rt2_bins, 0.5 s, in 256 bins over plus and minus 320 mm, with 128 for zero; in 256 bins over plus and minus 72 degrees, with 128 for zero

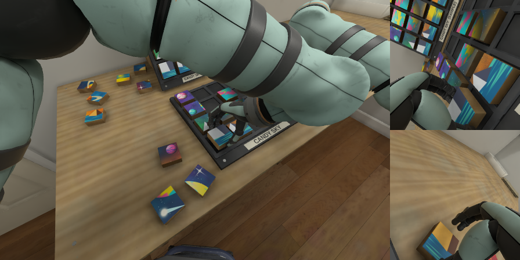R 754 -268 37, 0 0 -100, 81 -59 0, 61, tips 12 2 104, 18 76 106, 3 76 106. L 470 -37 45, -20 28 -94, -82 -57 1, 45, tips 13 -9 105, 18 -66 105, 4 -67 105. Base. Head 4 32. Camera 259 5 332, 61 6 -79, 7 -100 -3

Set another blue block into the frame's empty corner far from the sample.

0 128 128 121 128 128 128 112 128 132 128 128 125 128 128 124 128 128 128 123 128 128 128 160 128 130 128 128 127 128 128 127 128 128 128 128 128 128
